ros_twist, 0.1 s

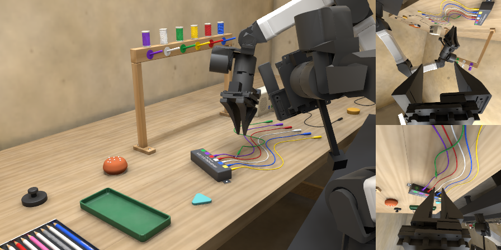R 431 -87 70, -7 47 -88, -100 -2 7, 16. L 215 119 230, 51 -83 -23, 76 56 -33, 75. Camera 21 794 428, 52 -79 -33, -84 -54 -4

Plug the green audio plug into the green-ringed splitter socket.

right_twist: {linear: {x: 0.005, y: -0.005, z: -0.035}, angular: {x: -0.02, y: -0.11, z: 0.13}}
right_gripper: {position: 0.016}
left_twist: {linear: {x: 0.000, y: 0.000, z: 0.000}, angular: {x: 0.00, y: 0.00, z: 0.00}}
left_gripper: {position: 0.075}
